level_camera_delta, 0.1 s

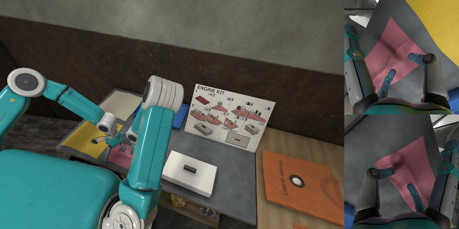R -132 740 398, 0 100 1, -100 0 9, 42, tips 0 -28 123, 95 0 110, 0 28 123, -96 0 109. L -269 741 448, 1 100 1, -91 0 41, 42, tips 0 28 123, 96 0 109, 0 -28 123, -96 0 109. Base. Camera 782, 2 72 69, 100 -3 0

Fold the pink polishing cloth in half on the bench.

R503499498500500500501t500500500i501500499m500501500r500500500 L496500501500500500501t500500500i499500500m500500500r500500500
